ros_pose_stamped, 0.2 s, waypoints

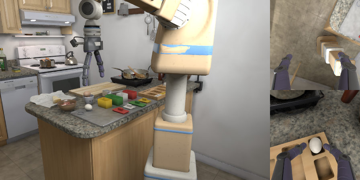R 112 -822 969, 41 -40 -82, -70 -71 0, 47, tips 0 -32 146, 0 32 147. L 294 284 1222, 0 0 -100, 0 -100 0, 126, tips 0 75 146, 0 -74 147. Base. Camera -20 955 1376, 22 -94 -27, -97 -23 1
right_pose: {position: {x: 0.1123, y: -0.8223, z: 0.9694}, orientation: {x: 0.882, y: -0.363, z: 0.278, w: 0.114}}
right_gripper: {position: 0.0470}
right_thumb: {thumb_x: 0.0000, thumb_y: -0.0320, thumb_z: 0.1458}
right_index: {index_x: 0.0000, index_y: 0.0316, index_z: 0.1467}
left_pose: {position: {x: 0.2944, y: 0.2842, z: 1.2216}, orientation: {x: -1.000, y: 0.000, z: 0.001, w: 0.000}}
left_gripper: {position: 0.1261}
left_thumb: {thumb_x: 0.0000, thumb_y: 0.0746, thumb_z: 0.1460}
left_index: {index_x: 0.0000, index_y: -0.0740, index_z: 0.1466}
base: {forward: 0.0000, left: 0.0000, turn_left: 0.000}

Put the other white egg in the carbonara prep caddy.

right_pose: {position: {x: 0.1250, y: -0.8053, z: 0.9984}, orientation: {x: 0.886, y: -0.354, z: 0.279, w: 0.111}}
right_gripper: {position: 0.0489}
right_thumb: {thumb_x: 0.0000, thumb_y: -0.0327, thumb_z: 0.1459}
right_index: {index_x: 0.0000, index_y: 0.0328, index_z: 0.1468}
left_pose: {position: {x: 0.2943, y: 0.2842, z: 1.2216}, orientation: {x: -1.000, y: 0.000, z: 0.001, w: 0.000}}
base: {forward: -0.0001, left: -0.0002, turn_left: 0.000}
